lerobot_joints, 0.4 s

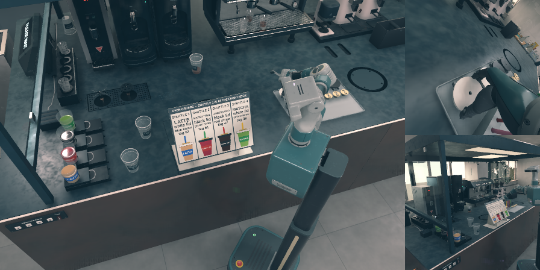R joints 89 86 -134 63 65 -48 103, 303 -762 39, 1 0 -100, -19 -98 0, 85, tips 15 -3 126, 24 97 126, 6 98 125, -10 40 62, -21 40 56. Torso joints 847. Base. Camera -39 820 1438, 34 -55 -77, -85 -52 0
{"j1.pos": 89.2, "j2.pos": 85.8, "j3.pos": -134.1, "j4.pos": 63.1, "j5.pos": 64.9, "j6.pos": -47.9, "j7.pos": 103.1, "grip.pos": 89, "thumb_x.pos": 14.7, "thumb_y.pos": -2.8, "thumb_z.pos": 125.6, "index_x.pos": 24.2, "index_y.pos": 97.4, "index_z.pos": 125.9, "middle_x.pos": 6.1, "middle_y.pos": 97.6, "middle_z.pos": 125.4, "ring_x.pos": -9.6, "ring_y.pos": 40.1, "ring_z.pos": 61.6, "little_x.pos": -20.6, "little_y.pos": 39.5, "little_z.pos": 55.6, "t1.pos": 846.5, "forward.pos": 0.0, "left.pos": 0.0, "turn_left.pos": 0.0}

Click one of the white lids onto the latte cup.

{"j1.pos": 98.0, "j2.pos": 95.4, "j3.pos": -122.0, "j4.pos": 71.3, "j5.pos": 56.5, "j6.pos": -62.9, "j7.pos": 93.8, "grip.pos": 74, "thumb_x.pos": 17.2, "thumb_y.pos": 49.6, "thumb_z.pos": 121.2, "index_x.pos": 21.9, "index_y.pos": 69.4, "index_z.pos": 127.0, "middle_x.pos": 6.1, "middle_y.pos": 72.7, "middle_z.pos": 123.4, "ring_x.pos": -9.6, "ring_y.pos": 40.6, "ring_z.pos": 57.4, "little_x.pos": -20.6, "little_y.pos": 39.8, "little_z.pos": 53.0, "t1.pos": 846.6, "forward.pos": 0.1, "left.pos": 0.1, "turn_left.pos": 0.0}
